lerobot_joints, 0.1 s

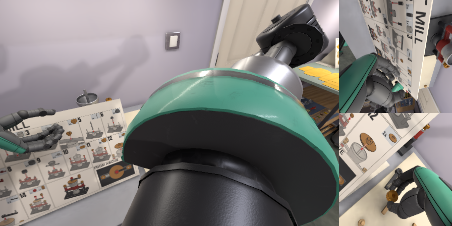R joints 56 125 -104 139 10 -32 94, 228 -459 67, 1 0 -100, 89 -46 1, 20, tips 14 29 124, 24 64 126, 6 62 125, -10 43 56, -22 42 51. L joints 82 -4 -75 66 103 -68 140, 419 -286 283, -27 -95 -17, 1 -18 98, 30, tips 15 -24 124, 21 -69 126, 4 -69 125, -12 -70 122, -28 -72 109. Torso joints 335. Base. Head -73 38. Camera 44 -83 564, 20 -76 -62, -96 -29 4
{"right_j1.pos": 56.3, "right_j2.pos": 124.8, "right_j3.pos": -104.1, "right_j4.pos": 138.6, "right_j5.pos": 9.6, "right_j6.pos": -32.2, "right_j7.pos": 94.2, "right_grip.pos": 20, "right_thumb_x.pos": 14.4, "right_thumb_y.pos": 28.5, "right_thumb_z.pos": 124.4, "right_index_x.pos": 23.8, "right_index_y.pos": 63.8, "right_index_z.pos": 125.6, "right_middle_x.pos": 5.8, "right_middle_y.pos": 62.4, "right_middle_z.pos": 124.9, "right_ring_x.pos": -10.5, "right_ring_y.pos": 42.8, "right_ring_z.pos": 56.0, "right_little_x.pos": -22.1, "right_little_y.pos": 42.2, "right_little_z.pos": 51.0, "left_j1.pos": 81.9, "left_j2.pos": -4.1, "left_j3.pos": -74.8, "left_j4.pos": 66.2, "left_j5.pos": 103.2, "left_j6.pos": -67.9, "left_j7.pos": 140.0, "left_grip.pos": 31, "left_thumb_x.pos": 15.3, "left_thumb_y.pos": -24.3, "left_thumb_z.pos": 124.3, "left_index_x.pos": 20.9, "left_index_y.pos": -69.2, "left_index_z.pos": 125.6, "left_middle_x.pos": 4.1, "left_middle_y.pos": -68.9, "left_middle_z.pos": 125.4, "left_ring_x.pos": -12.4, "left_ring_y.pos": -69.8, "left_ring_z.pos": 121.7, "left_little_x.pos": -27.5, "left_little_y.pos": -72.0, "left_little_z.pos": 109.1, "t1.pos": 335.0, "forward.pos": 0.0, "left.pos": 0.0, "turn_left.pos": 0.0, "pan.pos": -73.3, "tilt.pos": 37.8}

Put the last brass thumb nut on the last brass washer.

{"right_j1.pos": 53.2, "right_j2.pos": 126.1, "right_j3.pos": -92.5, "right_j4.pos": 138.1, "right_j5.pos": 25.5, "right_j6.pos": -34.2, "right_j7.pos": 87.7, "right_grip.pos": 5, "right_thumb_x.pos": 16.3, "right_thumb_y.pos": 42.9, "right_thumb_z.pos": 120.5, "right_index_x.pos": 22.2, "right_index_y.pos": 54.6, "right_index_z.pos": 122.7, "right_middle_x.pos": 5.8, "right_middle_y.pos": 57.6, "right_middle_z.pos": 123.0, "right_ring_x.pos": -10.6, "right_ring_y.pos": 43.0, "right_ring_z.pos": 55.7, "right_little_x.pos": -21.6, "right_little_y.pos": 42.3, "right_little_z.pos": 51.1, "left_j1.pos": 81.8, "left_j2.pos": -4.1, "left_j3.pos": -74.8, "left_j4.pos": 66.0, "left_j5.pos": 103.2, "left_j6.pos": -67.9, "left_j7.pos": 139.9, "left_grip.pos": 31, "left_thumb_x.pos": 15.2, "left_thumb_y.pos": -24.4, "left_thumb_z.pos": 124.0, "left_index_x.pos": 20.9, "left_index_y.pos": -68.4, "left_index_z.pos": 125.1, "left_middle_x.pos": 4.1, "left_middle_y.pos": -68.9, "left_middle_z.pos": 125.4, "left_ring_x.pos": -12.4, "left_ring_y.pos": -69.7, "left_ring_z.pos": 121.7, "left_little_x.pos": -27.5, "left_little_y.pos": -71.9, "left_little_z.pos": 109.1, "t1.pos": 335.9, "forward.pos": 0.0, "left.pos": 0.0, "turn_left.pos": 0.0, "pan.pos": -73.2, "tilt.pos": 37.8}
